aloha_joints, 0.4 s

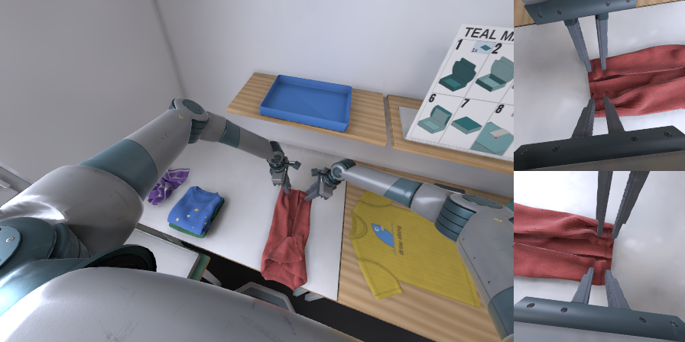R joints 62 23 -97 71 82 -50 -46, 645 -68 802, 3 32 -95, 100 6 5, 27. L joints 75 18 -120 75 92 -35 -31, 642 33 819, 7 -33 -94, -100 -5 -6, 22. Torso joints 877. Base. Head 18 52. Camera 129 23 1594, 58 19 -79, 31 -95 0
[1.312, 0.309, -2.096, 1.306, 1.600, -0.602, -0.534, 0.17, 1.089, 0.400, -1.697, 1.241, 1.425, -0.869, -0.799, 0.21, 0.877, 0.000, 0.000, 0.000, 0.315, 0.909]

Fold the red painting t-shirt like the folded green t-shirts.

[1.373, 0.275, -2.161, 1.344, 1.537, -0.688, -0.404, 0.22, 1.089, 0.400, -1.697, 1.241, 1.424, -0.869, -0.798, 0.21, 0.876, 0.000, 0.000, 0.000, 0.315, 0.909]
